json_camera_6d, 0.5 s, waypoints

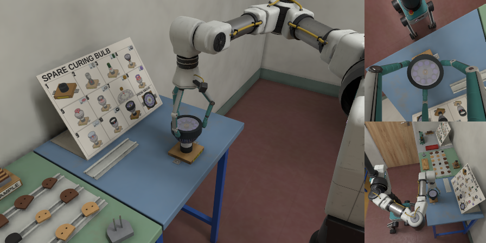R 14 10 909, 0 82 57, -100 0 -1, 94, tips 0 -53 199, 46 27 199, -46 26 199. Base. Camera 644, 0 -82 -57
{"arm": {"position": [0.014, 0.010, 0.909], "rotation": [0.011, 0.571, -0.821, -1.000, 0.004, -0.010], "gripper": 0.094, "thumb": [0.000, -0.053, 0.199], "index": [0.046, 0.027, 0.199], "middle": [-0.046, 0.026, 0.199]}, "base": [0.000, 0.000, 0.000]}

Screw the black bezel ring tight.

{"arm": {"position": [0.013, 0.010, 0.909], "rotation": [-0.945, 0.183, -0.269, -0.326, -0.539, 0.777], "gripper": 0.079, "thumb": [0.000, -0.045, 0.199], "index": [0.034, 0.025, 0.199], "middle": [-0.038, 0.017, 0.199]}, "base": [0.000, 0.000, 0.000]}
